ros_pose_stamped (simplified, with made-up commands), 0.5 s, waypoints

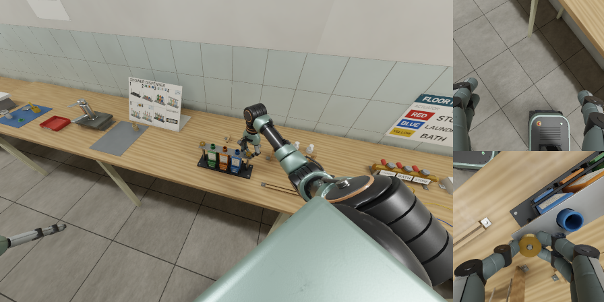R 511 -464 971, 0 0 -100, 99 12 0, 20, tips 0 -19 145, 12 18 146, -12 18 146. L 501 302 1124, 42 -5 -91, -2 -100 5, 126, tips 0 75 145, 12 -74 147, -12 -74 147. Base. Head -35 47. Camera 118 -46 1595, 55 -39 -73, -58 -82 0
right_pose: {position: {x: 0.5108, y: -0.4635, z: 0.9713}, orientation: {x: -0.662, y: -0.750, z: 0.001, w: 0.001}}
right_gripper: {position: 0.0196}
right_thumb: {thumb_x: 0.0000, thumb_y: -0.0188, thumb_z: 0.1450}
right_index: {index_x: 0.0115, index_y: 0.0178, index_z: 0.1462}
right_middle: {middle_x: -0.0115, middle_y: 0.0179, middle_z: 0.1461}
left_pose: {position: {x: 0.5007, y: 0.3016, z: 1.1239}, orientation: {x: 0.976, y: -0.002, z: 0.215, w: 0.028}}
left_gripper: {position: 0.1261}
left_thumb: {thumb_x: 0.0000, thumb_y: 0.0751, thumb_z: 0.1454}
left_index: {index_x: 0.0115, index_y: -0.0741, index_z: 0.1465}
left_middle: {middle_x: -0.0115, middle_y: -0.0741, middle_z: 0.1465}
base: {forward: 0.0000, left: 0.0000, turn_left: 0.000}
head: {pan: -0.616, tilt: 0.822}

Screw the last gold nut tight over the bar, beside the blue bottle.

right_pose: {position: {x: 0.5113, y: -0.4625, z: 0.9710}, orientation: {x: -0.961, y: -0.277, z: 0.001, w: 0.000}}
right_gripper: {position: 0.0048}
right_thumb: {thumb_x: 0.0000, thumb_y: 0.0012, thumb_z: 0.1360}
right_index: {index_x: 0.0115, index_y: 0.0020, index_z: 0.1404}
right_middle: {middle_x: -0.0115, middle_y: 0.0022, middle_z: 0.1403}
left_pose: {position: {x: 0.5011, y: 0.3013, z: 1.1237}, orientation: {x: 0.977, y: -0.002, z: 0.214, w: 0.028}}
